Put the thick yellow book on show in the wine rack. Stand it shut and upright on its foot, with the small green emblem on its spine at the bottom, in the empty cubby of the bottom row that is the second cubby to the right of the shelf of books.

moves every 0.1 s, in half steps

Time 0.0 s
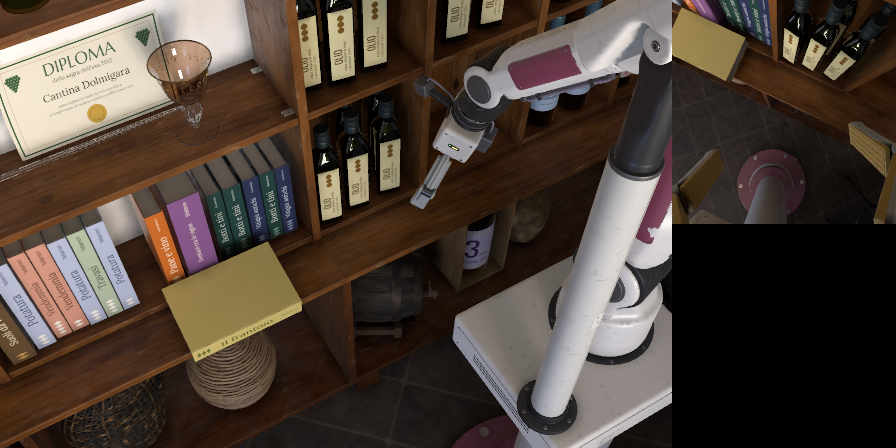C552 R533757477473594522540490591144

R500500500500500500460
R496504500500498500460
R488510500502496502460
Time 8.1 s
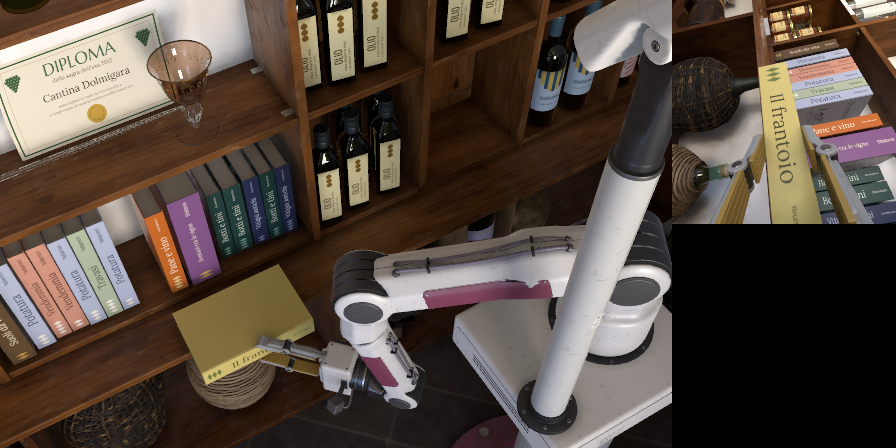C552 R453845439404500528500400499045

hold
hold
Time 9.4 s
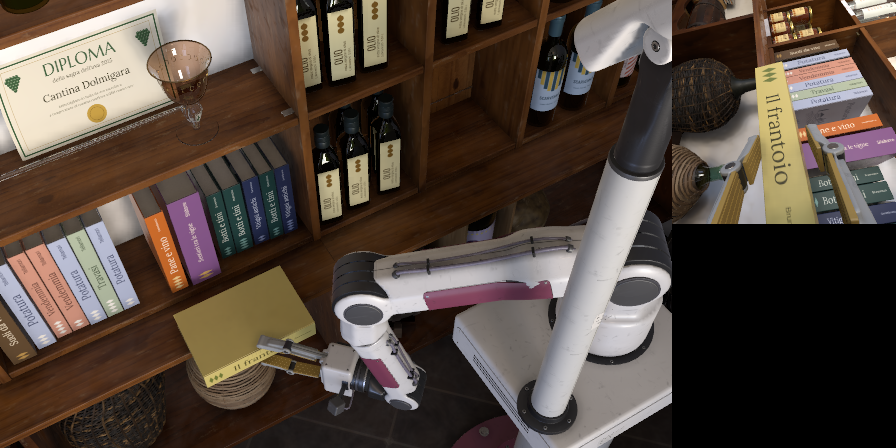C552 R454845438404500528500400500056

R498500520500504500500
R496500530500506500500
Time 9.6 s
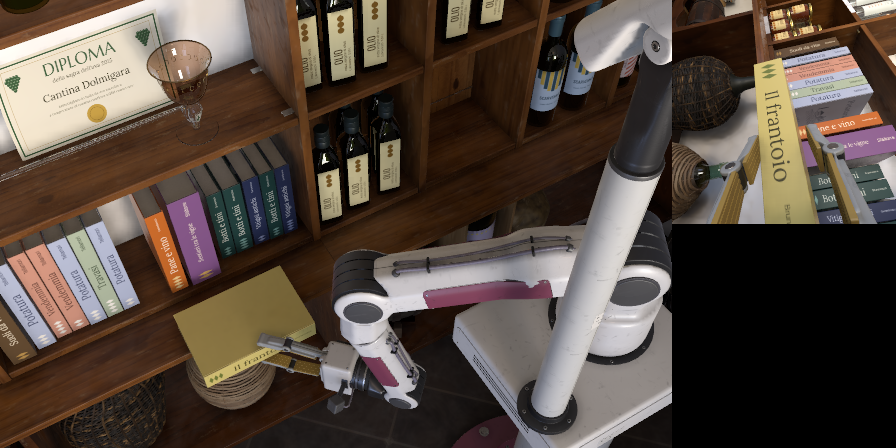C552 R454845440404500529500400500056

R495498542500508500500
R493498550500510500500
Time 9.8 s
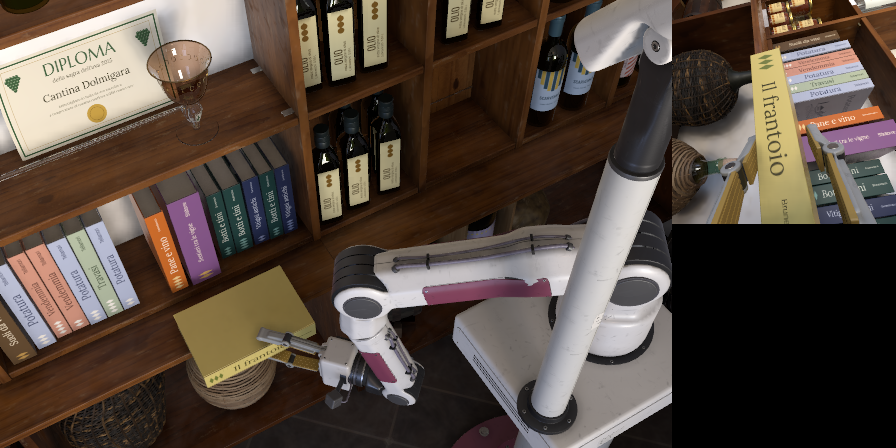C552 R453845444405500531500400500056

R491498554500510500500
R491498554500510500500
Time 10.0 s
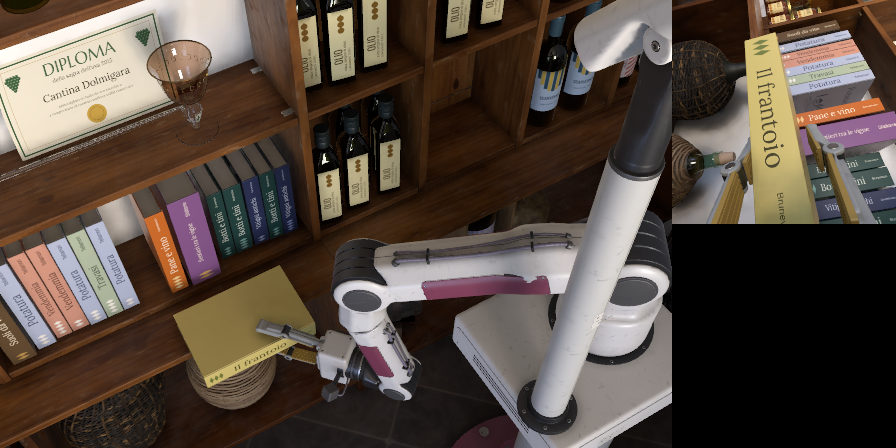C552 R452845448406500534500400500056

R493498548500510500500
R495498542500508500500
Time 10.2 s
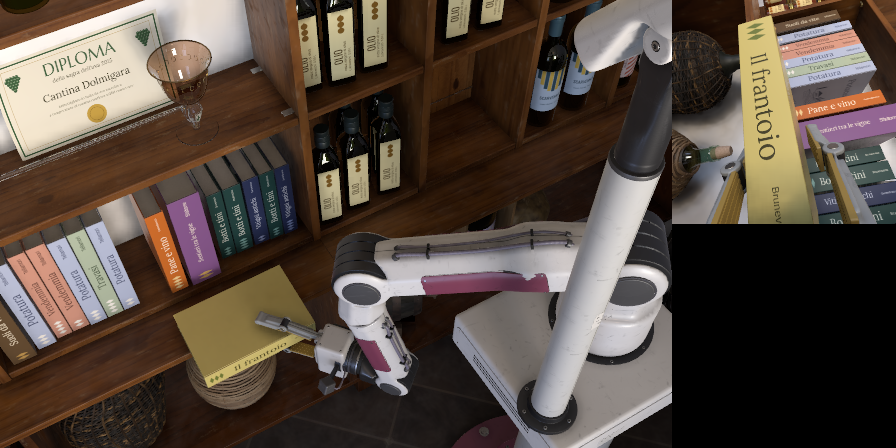C552 R452845452407500537500400500056

R496500530500506500500
R496500522500504500500
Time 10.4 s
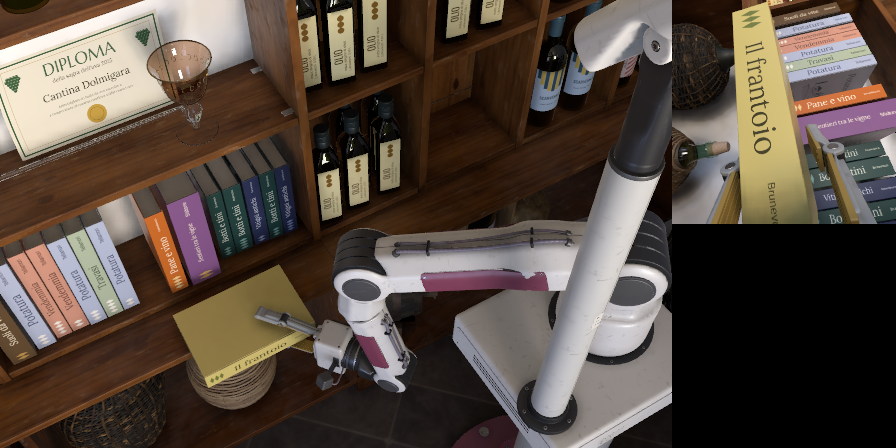C552 R451845455408500538500400500056

R498500512
hold
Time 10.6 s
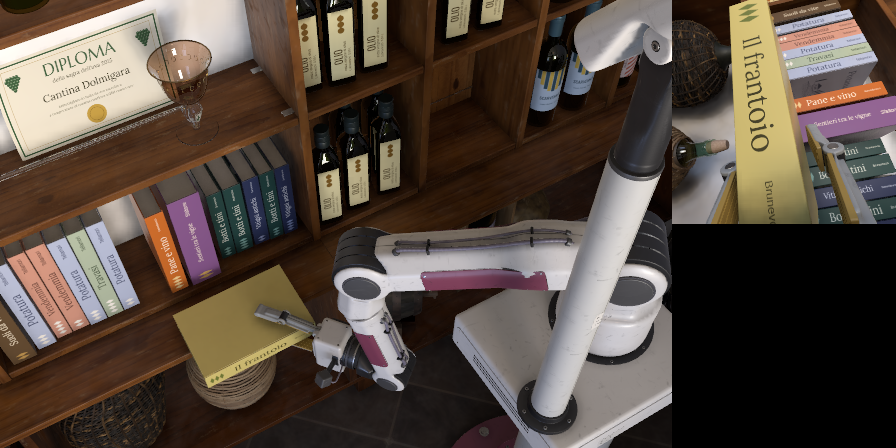C552 R451845456408500539500400500056

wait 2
R500500500500500500460
R500500500500500500460
R500500500500500500460
